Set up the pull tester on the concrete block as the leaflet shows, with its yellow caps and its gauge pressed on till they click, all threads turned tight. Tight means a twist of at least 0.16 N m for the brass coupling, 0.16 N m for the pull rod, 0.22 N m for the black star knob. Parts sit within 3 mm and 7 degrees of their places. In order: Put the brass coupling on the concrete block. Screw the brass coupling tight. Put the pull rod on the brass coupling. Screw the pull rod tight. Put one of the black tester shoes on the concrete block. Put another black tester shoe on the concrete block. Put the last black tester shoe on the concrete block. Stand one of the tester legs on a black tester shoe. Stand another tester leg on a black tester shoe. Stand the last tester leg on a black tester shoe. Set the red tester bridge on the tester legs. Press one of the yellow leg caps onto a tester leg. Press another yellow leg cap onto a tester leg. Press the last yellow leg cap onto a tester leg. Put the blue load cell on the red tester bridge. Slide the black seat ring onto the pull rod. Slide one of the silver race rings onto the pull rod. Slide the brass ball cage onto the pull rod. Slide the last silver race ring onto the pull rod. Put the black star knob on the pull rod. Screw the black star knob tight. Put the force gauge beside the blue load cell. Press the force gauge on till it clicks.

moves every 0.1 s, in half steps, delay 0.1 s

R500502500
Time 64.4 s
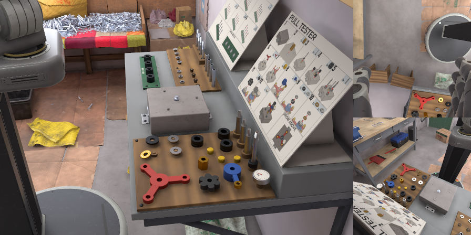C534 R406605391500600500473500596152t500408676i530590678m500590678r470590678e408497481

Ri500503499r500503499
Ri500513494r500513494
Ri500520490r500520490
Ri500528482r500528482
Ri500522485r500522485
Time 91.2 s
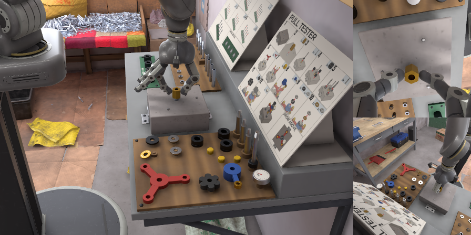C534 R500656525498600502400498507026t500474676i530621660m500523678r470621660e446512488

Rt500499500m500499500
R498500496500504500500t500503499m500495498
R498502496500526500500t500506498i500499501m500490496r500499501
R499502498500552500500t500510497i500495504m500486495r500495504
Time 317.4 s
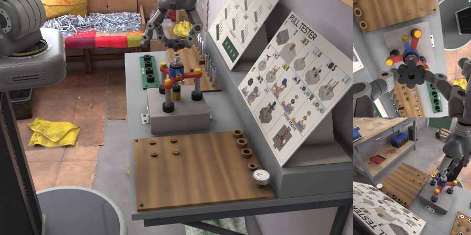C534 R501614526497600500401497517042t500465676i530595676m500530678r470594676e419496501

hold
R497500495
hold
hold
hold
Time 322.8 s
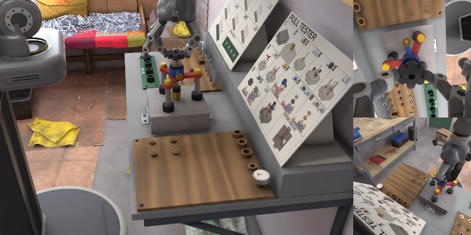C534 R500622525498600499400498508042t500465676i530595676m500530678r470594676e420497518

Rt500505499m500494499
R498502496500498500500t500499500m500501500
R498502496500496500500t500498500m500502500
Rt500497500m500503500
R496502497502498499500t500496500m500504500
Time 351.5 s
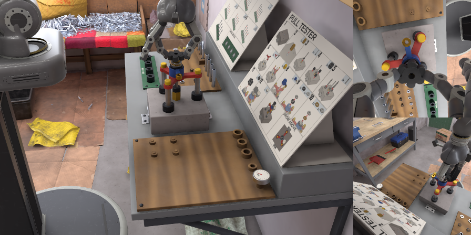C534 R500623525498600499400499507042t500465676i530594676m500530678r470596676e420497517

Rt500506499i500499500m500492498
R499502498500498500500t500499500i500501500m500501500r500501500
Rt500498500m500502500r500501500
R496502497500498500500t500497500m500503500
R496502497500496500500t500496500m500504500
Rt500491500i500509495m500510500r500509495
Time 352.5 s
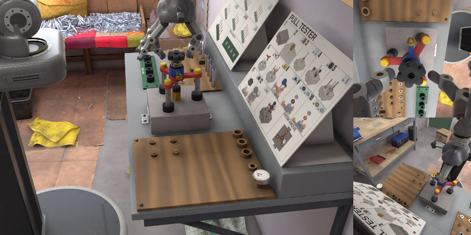C534 R500624525499600499402498483064t500454676i530611668m500541678r470613666e421497517

R498500496500402500500i500511491r500508493
R498502496500400500500
R498502496500400500500
R501502497500402500500i500502499r500501499
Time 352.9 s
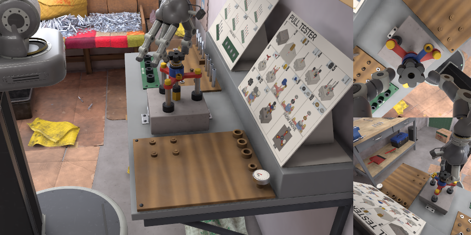C534 R500624525499600498441498419063t500455676i530623658m500542678r470623658e420497515

R501500497500404500500r500501499
R498500496500404500500
R498502496500404500500
R498502496500404500500
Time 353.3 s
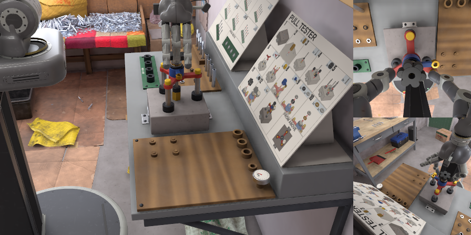C534 R500623525501600498513498401063t500455676i530625657m500542678r470624657e420496513

R499500498501404502500
R499500498503404501500
R499502498502406499500
R498502496500404500500
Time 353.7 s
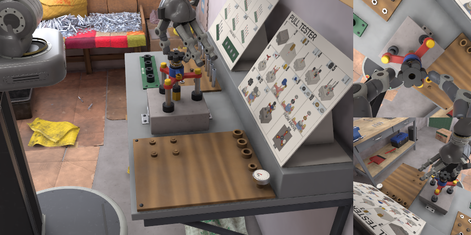C534 R501624525502600500577498437063t500455676i530625657m500542678r470625657e420496511

R498500496500404500500
R501500497500404500500
R499502498500404500500
R499502498500406500500
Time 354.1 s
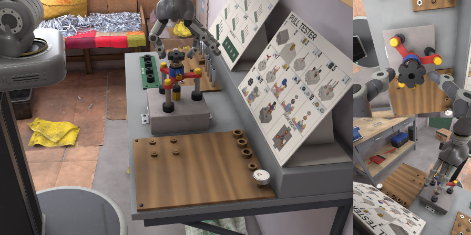C534 R501624525502600501599498517063t500455676i530625657m500542678r470625657e420496509

R498500496500406500500
R498500496500404500500
R497502499501404502500
R497502499501404502500
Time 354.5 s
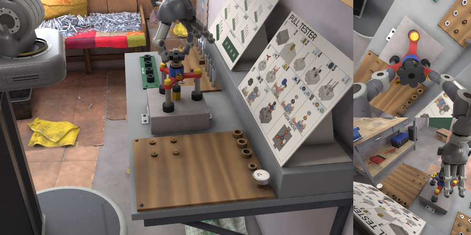C534 R501623525501600501568498573063t500455676i530625657m500542678r470625657e421496508

R498502496500404500500
R498502496500404500500
R496502497500404500500
R498500496500404500500
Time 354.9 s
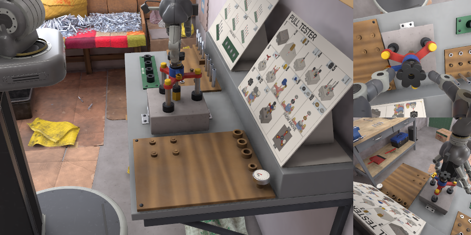C534 R500624525499600501498499600063t500455676i530625657m500542678r470625657e422497505

R498500496500404500500
R498502496500402500500
R498502496500400500500
R498500496500400500500
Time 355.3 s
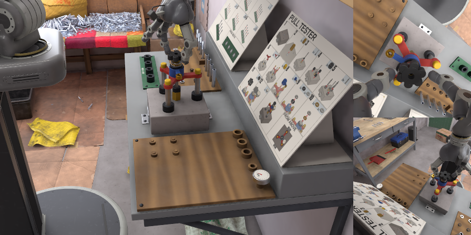C534 R500624525499600500429499571063t500455676i530625657m500542678r470625657e423497503

R498500496500408500500
R498502496500428500500
R499502498501446502500t500503500m500498500e511504481
R499500498500468500500t500505500m500495500
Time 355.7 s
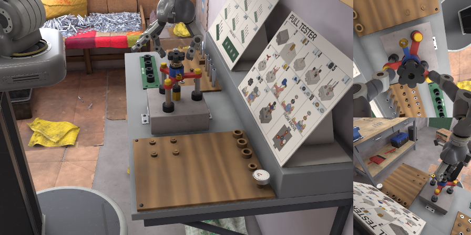C534 R500624525498600499401498514063t500455676i530625657m500542678r470625657e423497501

R498500496502492499500t500505500
Rt500505500m500495500
R498502496500504500500t500505500m500495500
Rt500505500m500495500
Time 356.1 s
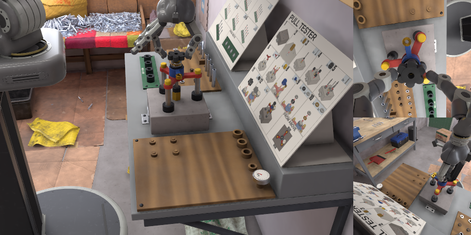C534 R500624525498600499400498506052t500461676i530625657m500536678r470625657e424498499

Rt500505500m500495500
Rt500505500m500495500
Rt500500499m500495500
R496500497500502500500t500502499m500498499
R497500499500520500500t500507498i500498502m500491497r500496503
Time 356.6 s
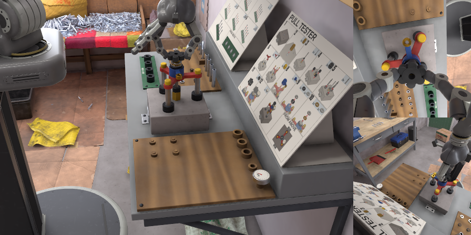C534 R500624525498600499400498507045t500464676i530625657m500532678r470625657e424498499

R499500498500546500500t500513497i500494505m500486496r500494505
R499500498500572500500t500514497i500492507m500484496r500492506
R497500499500590500500i500492507m500483495r500492506
R497500499500598500500i500492506r500492506
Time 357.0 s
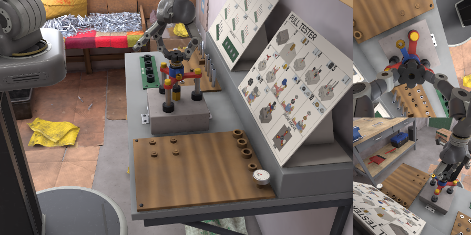C534 R500624525498600500408498540043t500465676i530620661m500531677r470619661e424498500

R499500498502602499500i500492506r500492505
R499500498502600499500i500492505r500492505
R497500499500598500500i500492505r500492505
R499500498500596500500
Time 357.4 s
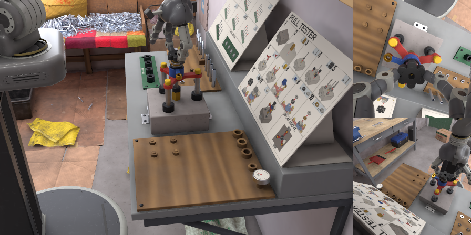C534 R500624525499600502463498593042t500465676i530611668m500530678r470610667e423497503

R499500498500596500500i500493504r500494504
R498500496500596500500i500494503r500494504
R498500496500596500500r500493504
R498500496500596500500i500496502r500493504
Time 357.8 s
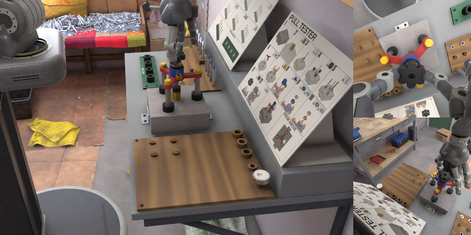C534 R501624525500600502537498593042t500465676i530602673m500530677r470603672e422497506

R496500497500596500500i500496502r500494503
R496500497500596500500
R498500496500596500500
R498500496500596500500i500498501
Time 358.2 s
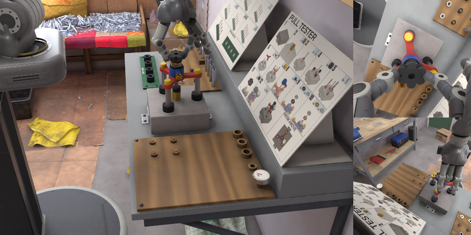C534 R501624525501600501594499534042t500465676i530597675m500530677r470595676e421496509

R498500496500596500500
R498500496500596500500
R496500497500596500500
R496500497500596500500
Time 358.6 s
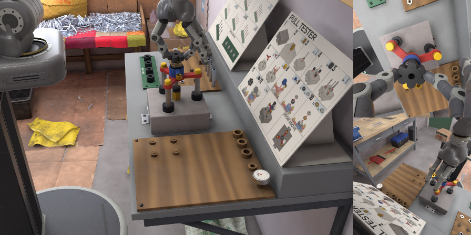C534 R501624525501600500595499469042t500465676i530596676m500530677r470595676e421496510

R498500496500596500500e503502505
R498500496500596500500
R496500497500598500500
R496500497500596500500
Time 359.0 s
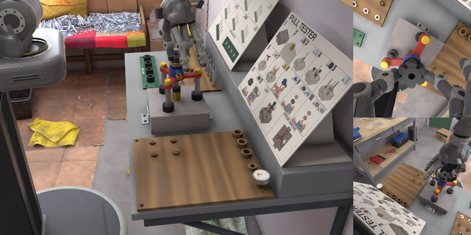C534 R501624525501600499548498412042t500465676i530596676m500530678r470595676e420496512

R496500497500596500500
R496500497500596500500
R496500497500596500500
R496500497499598498500
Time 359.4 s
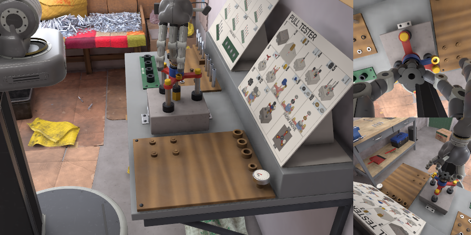C534 R500624525500600498474498403042t500465676i530596676m500530678r470595676e421497514

R496500497499600498500
R497500499500600500500
R497500499500602500500
R496500497500592500500
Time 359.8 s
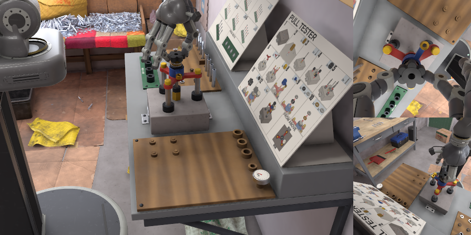C534 R500624525499600498414498449042t500465676i530596676m500530678r470595676e421497516

R496500497500572500500
R499500498500550500500
R497500499500524500500
R496500497502506499500
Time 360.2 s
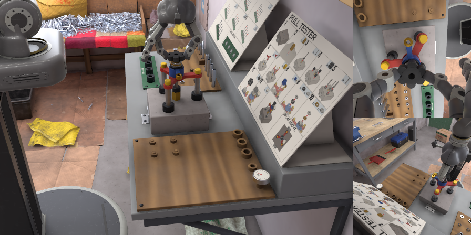C534 R500624525498600499400498505042t500465676i530596676m500530678r470595676e421497518

hold
R496500497500500500500
hold
hold
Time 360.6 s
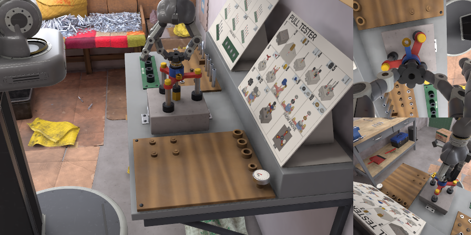C534 R500624525498600500400498508042t500465676i530596676m500530677r470595676e421497518

R496500497500498500500t500508498m500489497
Rt500502500m500497500
R497500499500496500500t500499500m500501500
Rt500498500m500503500
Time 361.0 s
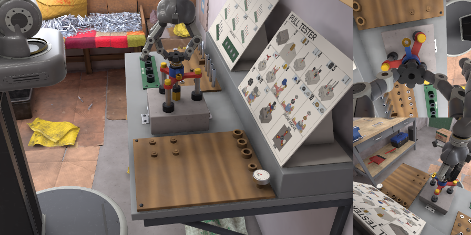C534 R500624525498600499400498507044t500464676i530596676m500531678r470595676e421497518

R498500496t500497500m500504500
R498500496500494500500t500495500i500504498m500507500r500504498
R498500496500472500500t500491499i500516491m500509500r500516491
R499502498500448500500t500493500i500520487r500520489
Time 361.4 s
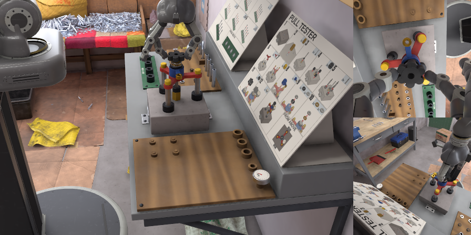C534 R500624525498600499400498501052t500460676i530598675m500536678r470597675e421497518

R500502496502424499500t500497500i500520486r500520488
R498502496502406499500i500514489r500515489
R498500496500400500500i500509493r500509492
R500500496500400500500i500506496
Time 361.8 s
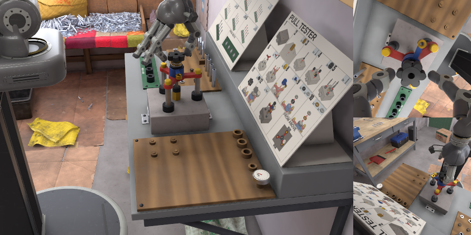C534 R500624525499600499419499442063t500455676i530620661m500541678r470619662e420497516

R501502497500402500500r500505496
R498502496500404500500
R498502496500404500500
R499500498500404500500r500505496
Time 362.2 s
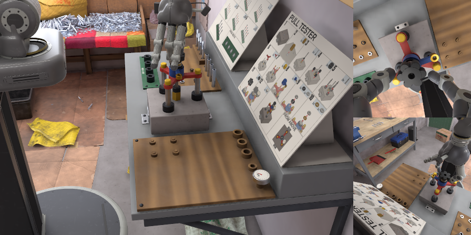C534 R500624525501600498482498402063t500456676i530624657m500542678r470621660e420497514

R499500498501404502500
R498502496501404502500r500502498
R498502496500404500500
R499500498502404499500i500500499
